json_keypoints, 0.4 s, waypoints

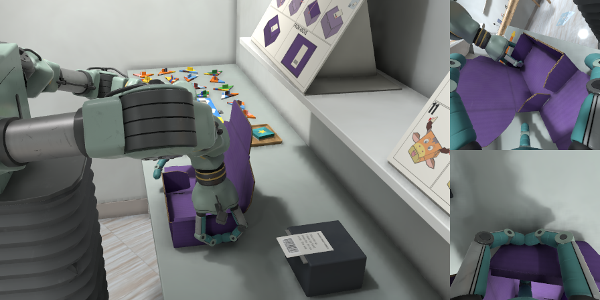R 501 -96 771, 14 -2 -99, -88 47 -13, 6, tips 0 -8 132, 6 3 132, -16 10 132. L 461 121 847, 4 -94 -34, -87 13 -47, 142, tips 0 101 134, 87 -50 134, -87 -50 135. Base. Camera 388 -908 1386, 13 89 -44, 99 -14 1
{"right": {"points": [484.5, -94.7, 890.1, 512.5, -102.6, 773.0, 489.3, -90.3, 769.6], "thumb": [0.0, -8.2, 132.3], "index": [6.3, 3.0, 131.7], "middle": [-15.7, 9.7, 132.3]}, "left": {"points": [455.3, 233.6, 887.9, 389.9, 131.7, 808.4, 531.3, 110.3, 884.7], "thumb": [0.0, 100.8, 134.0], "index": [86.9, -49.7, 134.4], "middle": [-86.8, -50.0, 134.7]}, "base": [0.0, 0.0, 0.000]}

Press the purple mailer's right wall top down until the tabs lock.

{"right": {"points": [484.6, -94.5, 890.2, 511.2, -101.8, 772.9, 490.6, -90.8, 769.9], "thumb": [0.0, -6.5, 131.0], "index": [5.4, 3.0, 130.7], "middle": [-13.5, 8.4, 131.1]}, "left": {"points": [454.6, 215.0, 886.2, 388.3, 113.7, 806.9, 529.4, 91.2, 883.0], "thumb": [0.0, 101.2, 133.7], "index": [87.2, -49.8, 134.1], "middle": [-87.3, -50.5, 134.9]}, "base": [0.1, 0.2, 0.000]}
